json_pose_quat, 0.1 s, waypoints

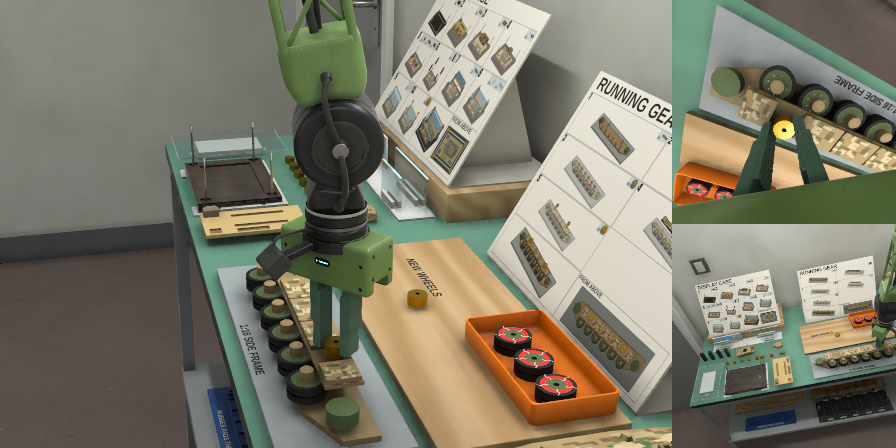R 801 -156 57, 0 0 -100, -62 78 0, 24. Base. Camera 559 -1020 580, 25 89 -39, 96 -27 0
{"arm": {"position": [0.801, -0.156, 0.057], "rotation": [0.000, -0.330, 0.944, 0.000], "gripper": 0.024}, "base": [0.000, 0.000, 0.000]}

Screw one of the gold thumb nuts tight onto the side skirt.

{"arm": {"position": [0.802, -0.156, 0.058], "rotation": [0.000, -0.165, 0.986, 0.000], "gripper": 0.000}, "base": [0.000, -0.001, 0.000]}
